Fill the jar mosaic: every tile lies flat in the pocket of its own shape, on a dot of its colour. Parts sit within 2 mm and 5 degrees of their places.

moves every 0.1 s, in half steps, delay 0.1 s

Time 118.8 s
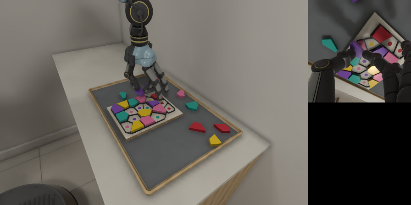C539 R491594389500600501590500456014t500479676i530598675m500516679r470594676e421434373

R498510444499524502500
R499510467497514500500
R500510486
R501508496
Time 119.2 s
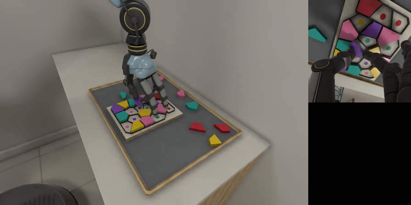C539 R491596376500600501579500439014t500479676i530598675m500516679r470594676e423432369

hold
hold
hold
R501510498t500513495i500499500m500480491
R502518497t500511495m500482492
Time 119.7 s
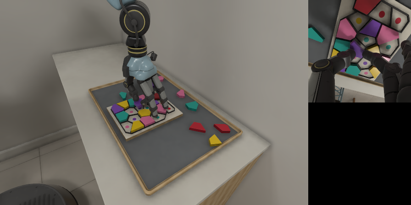C539 R491597375500600500579500439014t500479676i530598675m500516679r470594676e424433369

R501520498t500510496i500498500m500483493
R500516500i500497501m500484494
R500510500t500509497m500485494
R500506500m500486494
